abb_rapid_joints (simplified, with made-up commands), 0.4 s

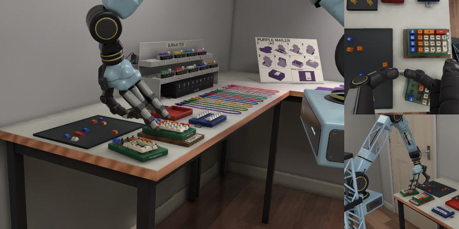R joints 15 36 16 110 -41 51 -130, 645 -117 68, -12 -36 -93, -95 33 0, 10, tips 0 -19 158, 30 113 167, 0 15 160, -30 115 164. Torso joints 454. Camera 286 900 340, 21 -95 -24, -97 -23 4
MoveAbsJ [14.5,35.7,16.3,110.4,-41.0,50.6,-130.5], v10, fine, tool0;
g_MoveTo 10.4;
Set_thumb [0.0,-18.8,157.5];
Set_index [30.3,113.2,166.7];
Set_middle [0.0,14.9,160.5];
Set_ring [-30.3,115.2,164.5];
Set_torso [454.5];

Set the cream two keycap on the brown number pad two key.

MoveAbsJ [8.4,33.0,17.2,116.9,-36.9,50.9,-117.5], v300, fine, tool0;
g_MoveTo 0.0;
Set_thumb [0.0,-16.5,156.5];
Set_index [30.3,116.6,163.7];
Set_middle [0.0,11.3,158.4];
Set_ring [-30.3,109.3,168.5];
